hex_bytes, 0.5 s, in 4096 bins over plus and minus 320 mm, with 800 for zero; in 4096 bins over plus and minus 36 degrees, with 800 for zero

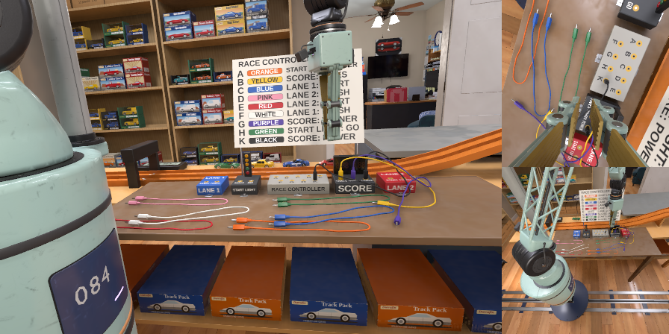R 212 120 797, 3 100 -3, -6 3 100, 20. Base. Camera 303, -2 25 97, 100 7 0

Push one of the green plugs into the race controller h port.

8357667C7766E3F8F0E32800800800
